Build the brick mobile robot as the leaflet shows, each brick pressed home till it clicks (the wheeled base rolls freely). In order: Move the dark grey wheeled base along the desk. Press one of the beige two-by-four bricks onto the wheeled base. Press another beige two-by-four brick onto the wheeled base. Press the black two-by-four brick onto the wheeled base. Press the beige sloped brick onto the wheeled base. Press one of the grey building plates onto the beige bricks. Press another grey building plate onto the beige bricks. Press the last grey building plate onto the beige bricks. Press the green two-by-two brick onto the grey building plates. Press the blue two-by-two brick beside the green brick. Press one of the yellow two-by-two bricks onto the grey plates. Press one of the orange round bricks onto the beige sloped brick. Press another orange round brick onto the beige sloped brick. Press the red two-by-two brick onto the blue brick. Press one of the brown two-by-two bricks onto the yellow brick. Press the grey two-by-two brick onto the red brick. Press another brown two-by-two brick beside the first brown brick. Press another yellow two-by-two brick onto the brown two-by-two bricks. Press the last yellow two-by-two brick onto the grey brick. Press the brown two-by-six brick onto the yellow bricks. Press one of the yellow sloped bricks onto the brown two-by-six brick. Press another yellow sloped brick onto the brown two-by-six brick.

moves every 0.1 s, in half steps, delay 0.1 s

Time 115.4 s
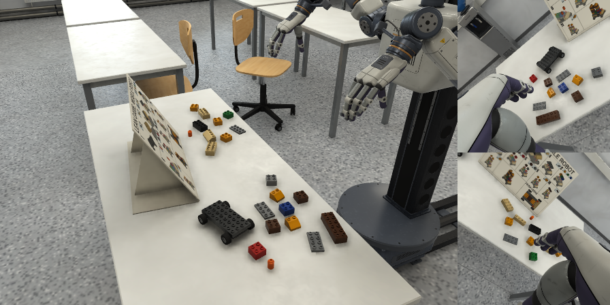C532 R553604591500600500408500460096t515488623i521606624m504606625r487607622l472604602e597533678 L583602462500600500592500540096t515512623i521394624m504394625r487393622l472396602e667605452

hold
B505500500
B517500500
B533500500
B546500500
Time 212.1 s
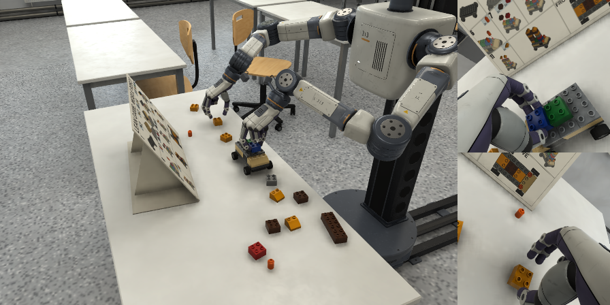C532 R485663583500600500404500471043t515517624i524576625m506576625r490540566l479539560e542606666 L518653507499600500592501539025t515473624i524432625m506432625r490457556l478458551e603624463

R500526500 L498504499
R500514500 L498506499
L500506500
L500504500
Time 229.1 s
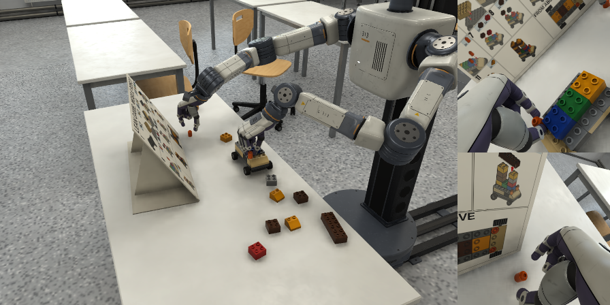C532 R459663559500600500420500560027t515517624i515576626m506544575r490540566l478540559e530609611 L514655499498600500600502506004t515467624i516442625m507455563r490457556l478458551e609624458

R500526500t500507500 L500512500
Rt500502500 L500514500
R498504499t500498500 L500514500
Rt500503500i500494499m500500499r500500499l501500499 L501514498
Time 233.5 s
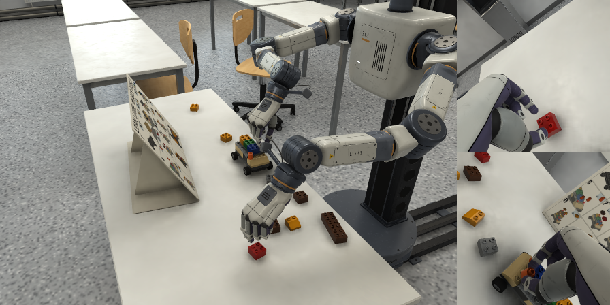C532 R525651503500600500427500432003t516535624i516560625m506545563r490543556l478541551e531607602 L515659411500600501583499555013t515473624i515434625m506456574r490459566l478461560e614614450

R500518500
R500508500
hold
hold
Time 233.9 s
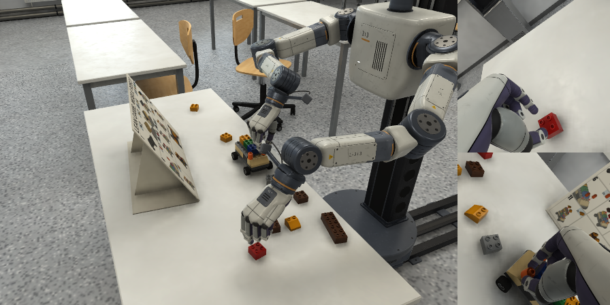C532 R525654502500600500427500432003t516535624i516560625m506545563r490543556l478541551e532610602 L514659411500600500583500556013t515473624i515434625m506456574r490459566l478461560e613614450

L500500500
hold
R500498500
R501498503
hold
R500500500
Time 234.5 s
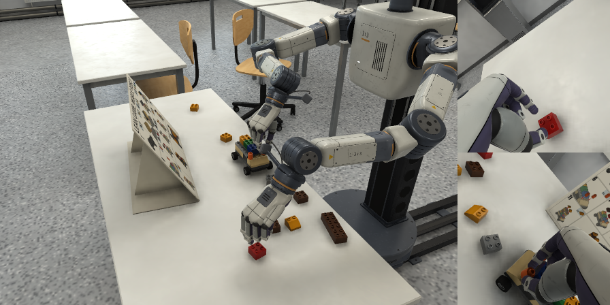C532 R525654503500600500427500432003t516535624i516560625m506545563r490543556l478541551e532610603 L514659411500600500583500556013t515473624i515434625m506456574r490459566l478461560e613614450

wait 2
Lt500501501i500498501m500500501
Lt499509502i500488502m499499509
Lt499523502i502478502m498486535
Lt500531499i505470499m497457547
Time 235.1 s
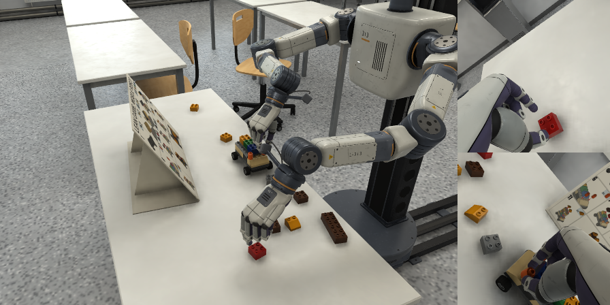C532 R525654503500600500426500432003t516535624i516560625m506545563r490543556l478541551e532610603 L514659411500600500583500556022t515478626i515426627m506456581r490459566l478461560e613614450

Lt501530496i505475497m499443537
Li506484497m502458515
Lt500509498i505493498m503477501
Lm502490499
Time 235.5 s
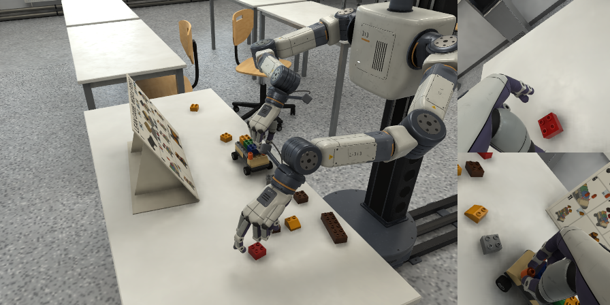C532 R525654502500600500427500432003t516535624i516560625m506545563r490543556l478541551e532610603 L514659411500600500583500556096t515511623i522396625m505401626r490459566l478461560e613614450

hold
hold
hold
R501500503503500499500 Lt500489501i500504500m500506500
R503502503 L500498500i500504500m500508500
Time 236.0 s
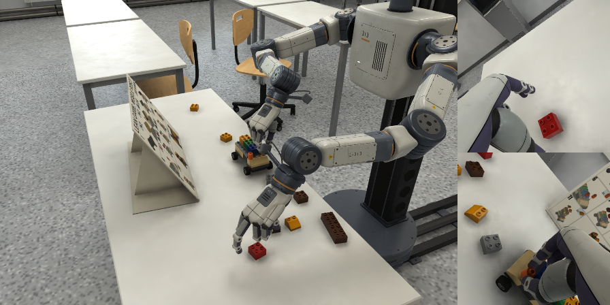C532 R525654503500600500427500432003t516535624i516560625m506545563r490543556l478541551e532610603 L514659411500600500583500556096t515512623i524397625m506394625r490459566l478461560e613614450

R501504503503500499500 Lt500492501i500503500
R499506502 L500496500m500506500
R498506499 Li500497498
R498506499 Lt500499500i500493498m500501500
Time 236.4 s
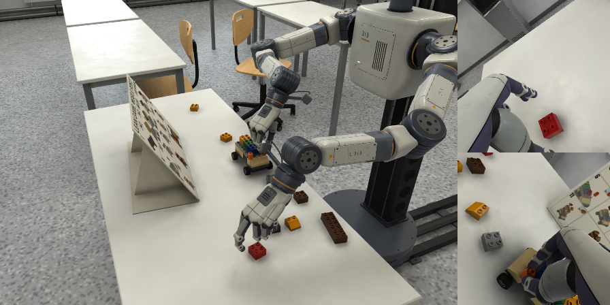C532 R525655503501600501427501432003t516535624i516560625m506545563r490543556l478541551e532610602 L514659411500600500583500556083t515502625i523405627m506403625r490459566l478461560e614614450

L501498498t500494500i500493498m500501500l501500499
L499500497t500500499i501496498l501500500
Lt500502500i501498499
Lt500503500
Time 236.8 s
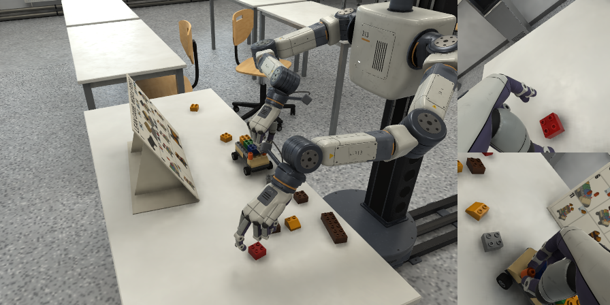C532 R525655503501600501427501432003t516534624i516560625m506545563r490543556l478541551e532610602 L515658411500600500583500556080t515499624i523403627m506405625r490459566l479461559e613614450

L500502500t500495500i500503498m500506500
R500508500 L500512500t500488500i500503498m500513500
R500512500 L500524500t500488500i500504498m500512500
R500514500 L499536502t500488500i500508499m500512500
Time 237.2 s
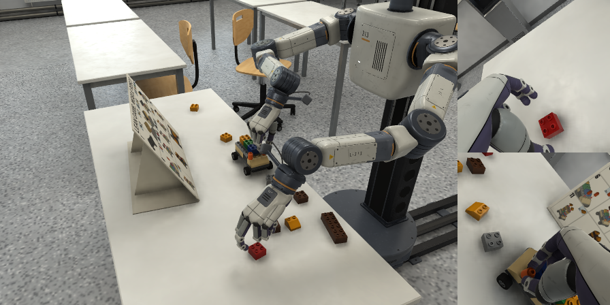C532 R525655503501600501427501432003t516534624i516560625m506545563r490543556l478541551e532610602 L515660411500600500583500556067t515493624i523408626m506414625r490459566l479461559e613614450

R497518501 L498540499t500491500i500511500m500505500
R497520501 L498536499t500497500i500512500m500505500e497504501
R497520501 L498528499501502498500t500498500i500505500e497502503
L499514497t500498500i500505500
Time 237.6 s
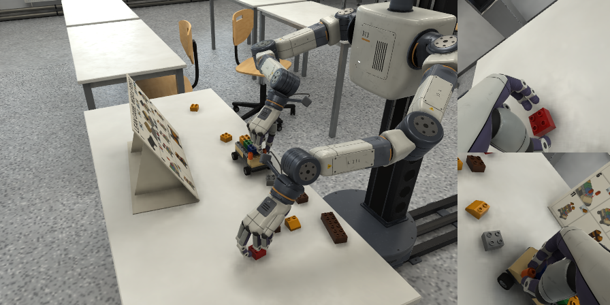C532 R525656503500600501427501432003t516534624i516559625m506545563r490543556l478541551e532611602 L515667411500600500583500556048t515484624i523420625m506423625r490459566l479461559e613616451

L498506499t500498500i500501500
Lt500494499i500504499m500503499r500500498l500500498
Lt500499500i500501500m500501500r500501500l500501500
Lt500495499i500503500m500503500r500500499l500500499
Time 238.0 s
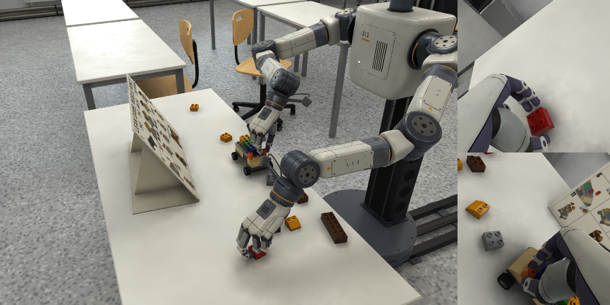C532 R525656503500600501427501432003t516534624i516559625m506545563r490543556l478541551e532611602 L514668411500600500583500555041t515480624i523424625m506425624r490459565l479461558e612616452

Lt500502501i500500501m500499501r500500501l500500501
Lt500502500r500500501
hold
Lm500499500
L498502499
hold
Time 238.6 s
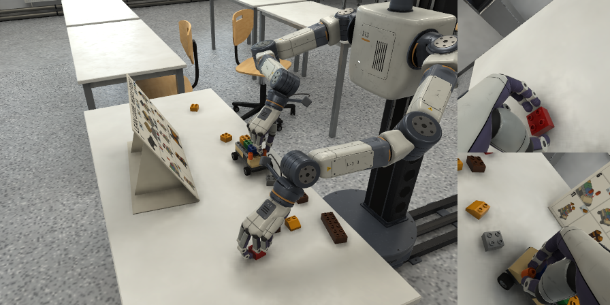C532 R525656503500600501427501432003t516534624i516559625m506545563r490543556l478541551e532611602 L514668411500600500583500555043t515482624i523424626m506424625r490460566l479461559e612616452

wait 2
R500506500t501520493i503483494m500500501r500500501l500500501 L498504499t500496500i500506499m500505500
R500502500t501519493 L498504499500498500500
R500500500t501506498i501494498m500499500r499500500 Lt500496500i500506500m500505500
R500500500t500498500i500501500m500500499r500500499l500500499 L500502500t500496500i500504500m500505500
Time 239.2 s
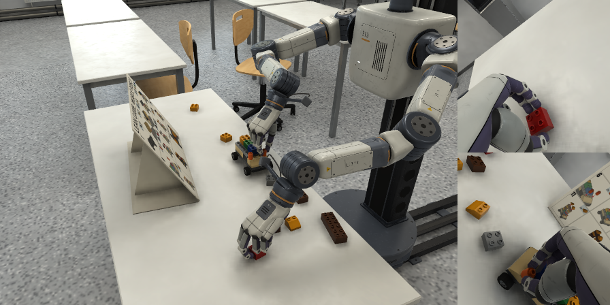C532 R525656503501600501426501432003t516534624i516559625m507545564r490543557l478541552e532611602 L514668411500600500583500556035t515479624i523429625m506429625r490460566l479461559e612616452

R500500500t500496500i499503500 Li500504500m500505500
R500496500t500496500i499504500 L501498498t500497500i500505500m500505500
R500482500i500503500 L500484500t500501500i500505500m500500499
R499466502t500498500i500502500m500500502r500499502l500500501 L501470504t500493499i500502499m500503499
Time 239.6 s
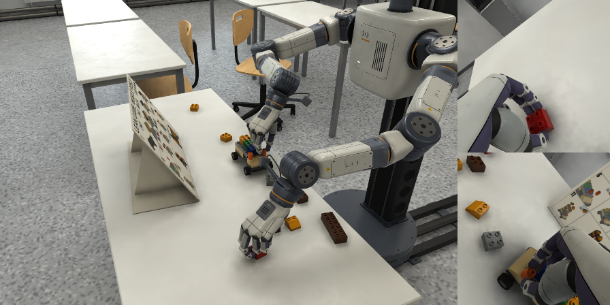C532 R525655503501600501427502432009t516530624i515563625m507545563r490543556l478541551e532611602 L514668411501600500583500556029t515477624i524433626m506433626r490460566l479461559e612617452

R491454516500504500500t500498500i500502500m500497504r500497503l501499503 L501462521500502500500t502479495i499507498m500508497r500500497l500500498
R478454535500508500500m500499507r500498506l501498506 L501462542t503467489i498512496m499514495l501500497
R459466567500514500500i500502500m500500504l500499504e483476558 L500462578500504500500t504467488i498515495m499516493r500500497
R442478595500522500500m500500503r500500503l500500502 L501462608500506500500t503468488i498518494m499518493r500500497l501499497
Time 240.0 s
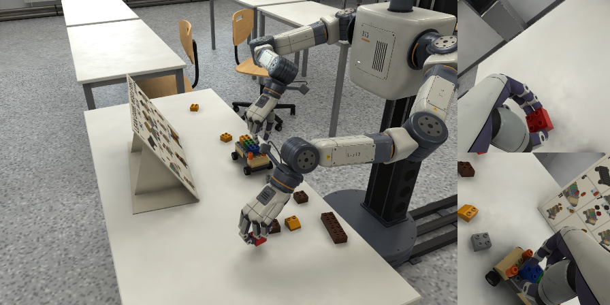C532 R522647508501600501424501435011t515528624i515565625m507543568r490540561l478540555e531607605 L515661417500600500583500555026t515474624i523433625m506433625r490460563l479461557e615615450

R432488613500526500500m500500502r500500502l500500502 L502464625500508500500
R431496616500526500500r500500502 L502466629500508500500r500500497l500500498e505502497
R431504614500526500500m500500502r500500502 L502470631503508499500r500499497l500500498e495500503
R431506614500526500500m500500502r500500502l501500502 L501472633503508499500e484502510
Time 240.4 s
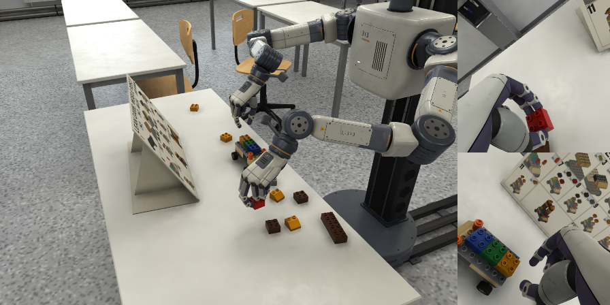C532 R508644531501600501413501450012t515528624i515567625m507543570r490540564l478540557e529605624 L515653443499600499586501551025t515475624i524434625m506434625r490460560l479460554e619617448

R431510616500526500500m500500502r500500502 L501474633503508499500t503467487r500499497l500499498e476506515
R431510614500526500500m500500502 L502476631501508498500e468506521
R431512614500526500500l500499501 L502478631501508498500e462504526
R430512612502526501500m499501502 L501478633501508498500r500499499l500499499
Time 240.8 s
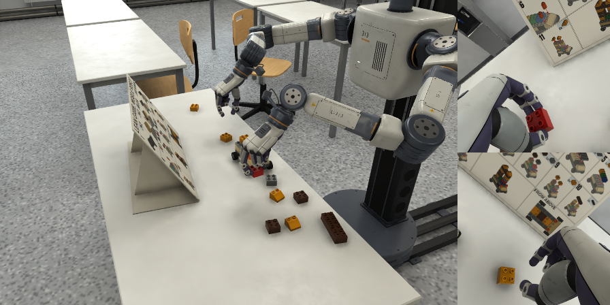C532 R494646556501600500405501468012t515528624i515567625m507543573r490540566l479540559e532605644 L516648470500600500589500546025t515474624i524434625m506434625r490459557l478459552e615618451

R431516614502526501500 L502480631501508498500
R431518614500526500500e526494563 L500486622500508500500
R431518614500526500500e525488559 L500494603t504467487r499499499
R432518613500526500500 L502502578501504498500
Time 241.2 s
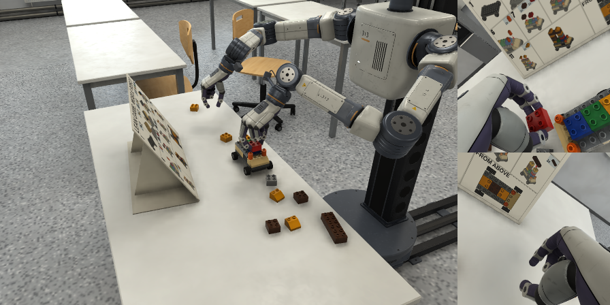C532 R480650580501600500401501486012t515528624i516567625m506544574r490540566l479539560e537604659 L517644497500600500591501541025t515474624i524434625m506434625r490458556l478458551e605619458

R432522613501528503500 L502514547
R433524611501526503500 L500524521
R440526600500524500500 L500520506
R449524586500520500500 L499508502502502501500
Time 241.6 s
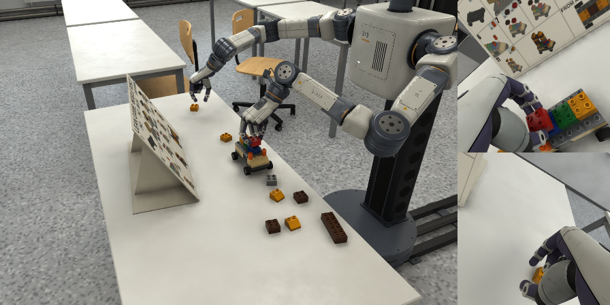C532 R466654604501600500400501505012t515528624i516567625m506544574r490540566l479539560e542603668 L517647506501600500592500540025t515474624i524434625m506434625r489457556l478458551e601621464

R463524564500514500500
R474520540501510503500e504498506 L501500498
R487512521
hold
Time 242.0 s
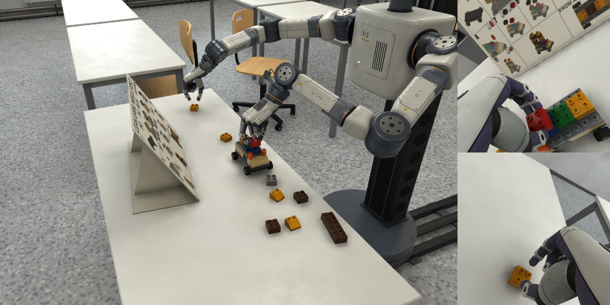C532 R459659616500600500401500515012t515528624i516567625m506544574r490540566l479539560e544604670 L517647506500600500592500539025t515474624i524434625m506434625r489457556l478458551e601622463

R500500500500500500500
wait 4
L502498501
hold
hold
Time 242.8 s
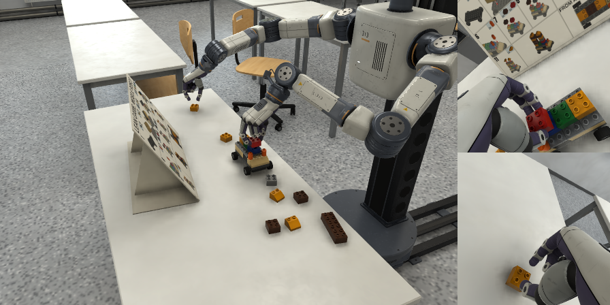C532 R459659616500600500401500515012t515528624i516567625m506544574r490540566l479539560e544604670 L517647506500600500592500539025t515474624i524434625m506434625r489457556l478458551e601622463

hold
Rt500499501i500502501m500500501
Rt499490502i500510502m500501509
Rt499477502i502524502m499514534
Rt500470500i506531499m498537547
Rt501471497i506525497m499557537
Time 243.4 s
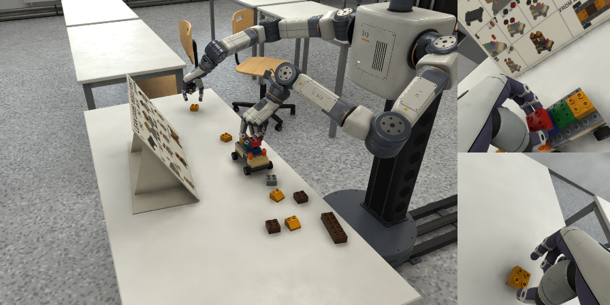C532 R459659616500600500401500515040t514512627i517585628m505549599r490540566l479539560e544604670 L517647506500600500592500539025t515474624i524434625m506434625r489457556l478458551e601622463

Ri506515497m502543516
Rm502525501
Rm501511499
hold
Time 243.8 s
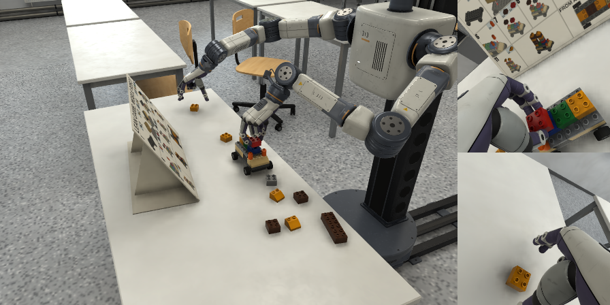C532 R459659616500600500401500515096t515489623i524606624m506601625r490540566l479539560e544604670 L517647506500600500592500539025t515474624i524434625m506434625r489457556l478458551e601622463

Rm500503500
hold
L499500502500498500500
L497502503
L497504503
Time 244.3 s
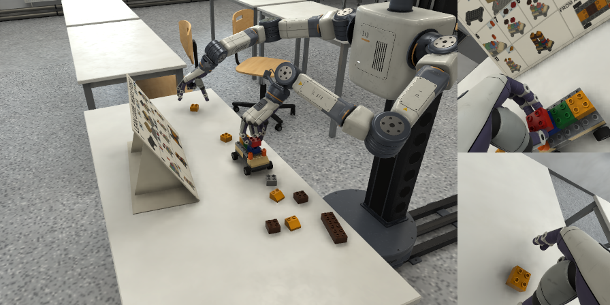C532 R459659616500600500401500515096t516488623i524606624m506606625r490540566l479539560e544604670 L517647506500600500592500540025t515474624i524434625m506434625r489457556l478458551e601622463

L497504501
L500504500
L501506498
L501506498
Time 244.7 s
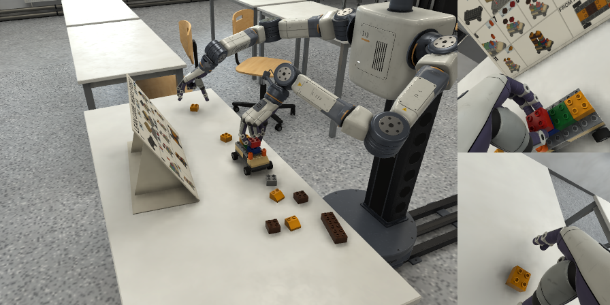C532 R459659616500600500401500515096t516488623i524606624m506606625r490540566l479539560e544604670 L517648506500600500592500540025t515474624i524434625m506434625r489457556l478458551e601622464

hold
hold
L500506500
L500512500
L500518500
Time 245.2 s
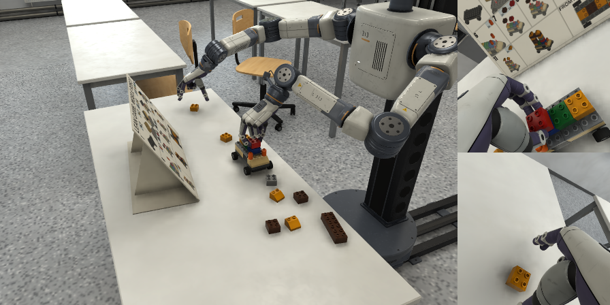C532 R459659616500600500401500515096t516488623i524606624m506606625r490540566l479539560e544604670 L517649506500600500592500540025t515474624i524434625m506434625r489457556l478458551e601622464

L500522500
L500526500
R498502499 L500524500
hold
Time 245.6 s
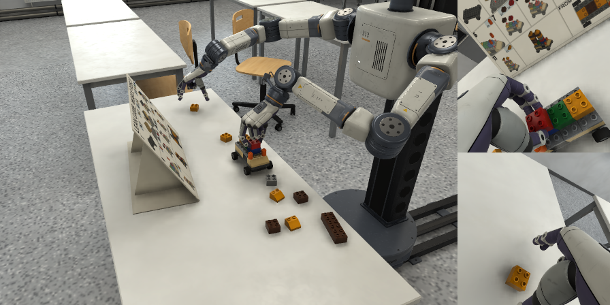C532 R459659616500600500401500515096t516488623i524606624m506606625r490540566l479539560e544604670 L517650506499600500592501540025t515474624i524434625m506434625r489457556l478458551e602623464

hold
hold
L500512500501500498500
L500502500500500500500t502475492i498512496m499513495e499494496
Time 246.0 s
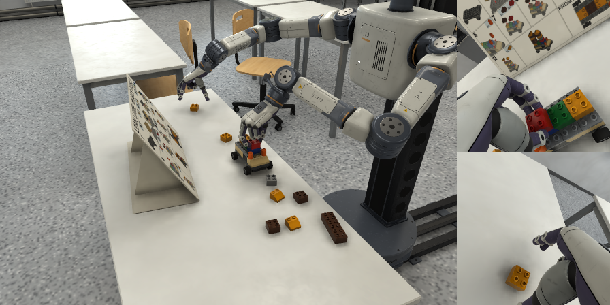C532 R459659616500600500401500515096t516488623i524606624m506606625r490540566l479539560e544604670 L517650506499600500592501540025t515474624i524434625m506434625r489457556l478458551e602623464

L500500500t501491498i499504499m500505499
L500500500t500501500i500499500m500499500
L500500500t500503500i500497500m500497500
L500496500t500504500i500495500m500495500
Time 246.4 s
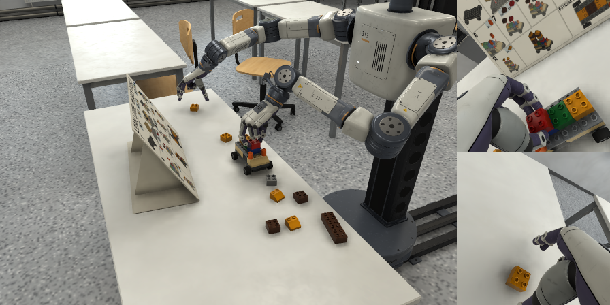C532 R459659616500600500401500515096t516488623i524606624m506606625r490540566l479539560e544604670 L517650507499600500592501540029t515476624i524433625m506432625r489457556l478458551e602622463

L500484500t500508500i500491500m500491500r500500503l501502502
L501470498500498500500t500506500i500493500m500493500r500501504l501503503
L501466490500494500500t500503500i500497500r500502507l501502506
L504470476500486500500r500501504
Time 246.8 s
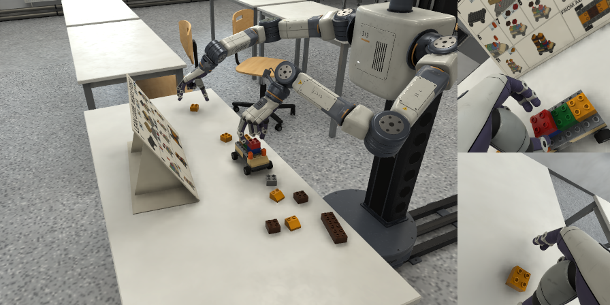C532 R459659616500600500401500515096t516488623i524606624m506606625r490540566l479539560e544604670 L517646506499600500591501541044t515483624i524424625m506424625r490458559l479461554e601621463

L507484447500472500500t500499500r500500503
L511498420500458500500r500500502l500500502
L516510394500444500500r500500502
L517516382501436498500r500500502l500500502e521498481
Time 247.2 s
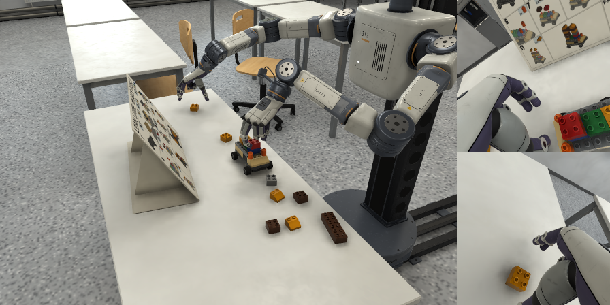C532 R459659616500600500401500515096t516488623i524606624m506606625r490540566l479539560e544604670 L518643493499600500579501561043t515483624i524425625m506424625r490459564l479461558e602620461

L517520375499432497500e518496483
L517522375498432499500r500501501e514498488
L517528375498432499500e511502493
L517530377500434500500e503500497
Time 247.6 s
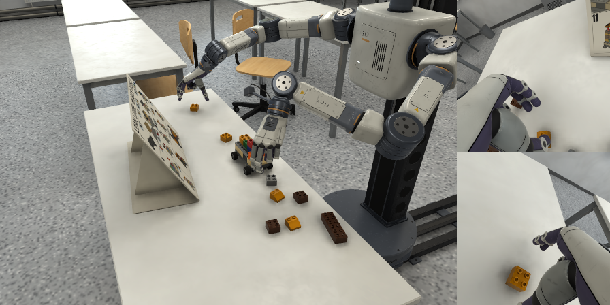C532 R459659616500600500401500515096t516488623i524606624m506606625r490540566l479539560e544604670 L522647467499600500541500591043t515482624i524425625m506424625r490459566l478461560e606620458

L517530382500436500500e498498499
L517530390498440499500e492496504
L514530406498448499500e487494508
L510528423500458500500
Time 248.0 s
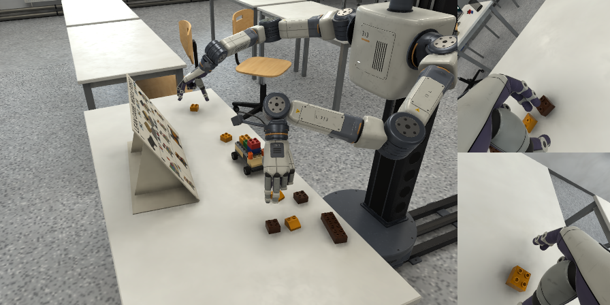C532 R459659616500600500401500515096t516488623i524606624m506606625r490540566l479539560e544604670 L525654443500600500496500600043t515482624i524425625m506424625r490460566l478461560e606619457

L507526447500472500500
L504524468498482499500
L501514484
hold
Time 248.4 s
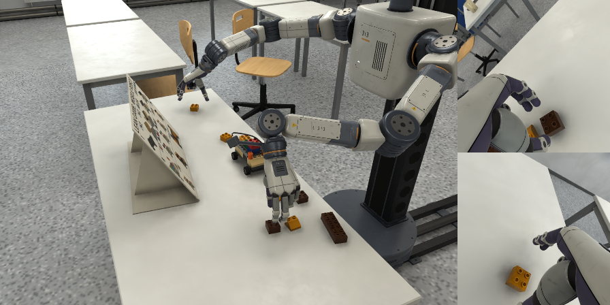C532 R459659616500600500401500515096t516488623i524606624m506606625r490540566l479539560e544603670 L527659432500600500477500597043t515482624i524425625m506424625r490460566l478461560e604619459

L500500500500500500500
hold
L499502502
L499510502
L499522502
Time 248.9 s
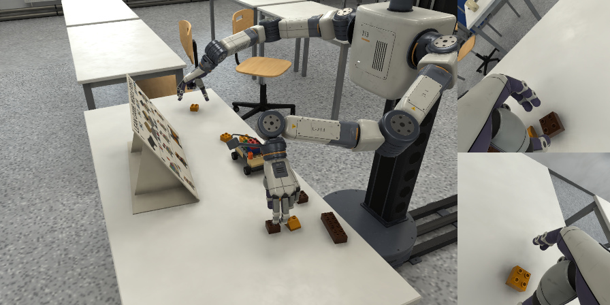C532 R459659616500600500401500515096t516488623i524606624m506606625r490540566l479539560e544603670 L526659432500600500477500597043t515482624i524425625m506424625r490460566l478461560e604619460

L500532500
L498536499
L498530499
L500524500t500495500i500505500m500505500
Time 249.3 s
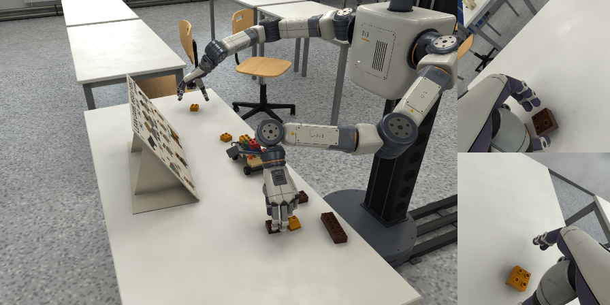C532 R459659616500600500401500515096t516488623i524606624m506606625r490540566l479539560e544603670 L526666432500600500477500597043t515482624i524425625m506424625r490460566l478461560e604621461

L500514500
Li500505500m500505500
L500502500t500496500i500505500m500505500
Li500505500m500505500
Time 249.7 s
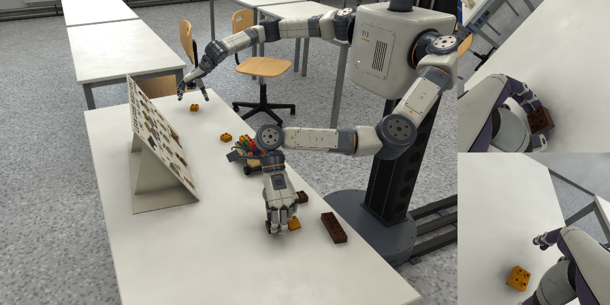C532 R459659616500600500401500515096t516488623i524606624m506606625r490540566l479539560e544603670 L526668432500600500477500597033t515478624i524430625m506429625r490460566l478461560e604622462

Lt500496500i500505500m500505500
L500496500t500501500i500501500m500501500
L500482500t501488497i499505498m500505497r500500499l501500499
L499466502500502500500t502474492i498511496m500511495r500500497l501500497
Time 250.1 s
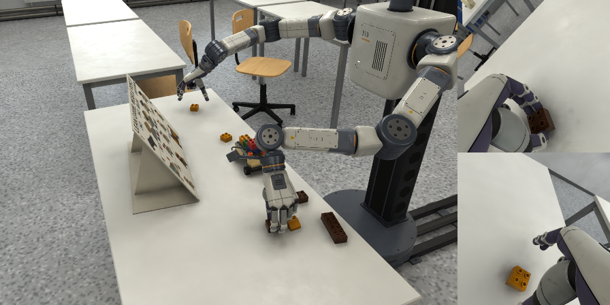C532 R459659616500600500401500515096t516488623i524606624m506606625r490540566l479539560e544603670 L526668432500600500477500597030t515478624i524433626m506433626r490460566l478461560e604622462

L496450518500510500500t503466488i498516495m499515494
L493440540500518500500r500500497l501500497
L487438572500532500500i498517495m499515494r500500497l501499497e506486487
L481442599500544500500e503488490
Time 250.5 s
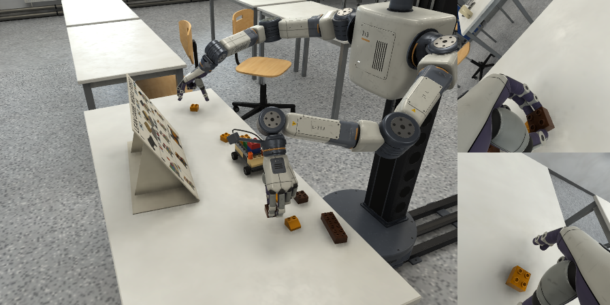C532 R459659616500600500401500515096t516488623i524606624m506606625r490540566l479539560e544603670 L525657438500600500486500599026t515474624i524434625m506433625r490460562l479461556e604620460

L478450615500552500500r500500497l500500498
L478456621501554498500t503468488r500499497l500500498
L478462621501556498500
L477468623503556499500
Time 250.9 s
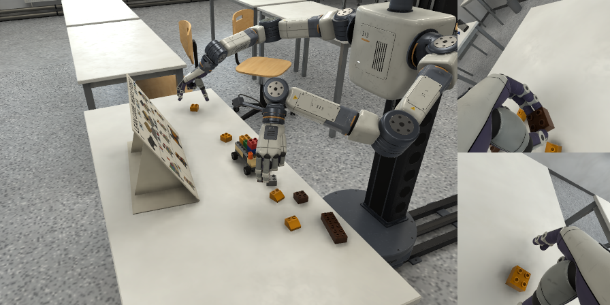C532 R459659616500600500401500515096t516488623i524606624m506606625r490540566l479539560e544604670 L521647462500600499524501597026t515474624i523434625m506433625r490460559l479460553e604619459

L476472625502556501500r500499498l500499499e477492518
L476474625502556501500e474490521
L476480627502558501500e470492526
L476486627500558500500r500499499l500499499
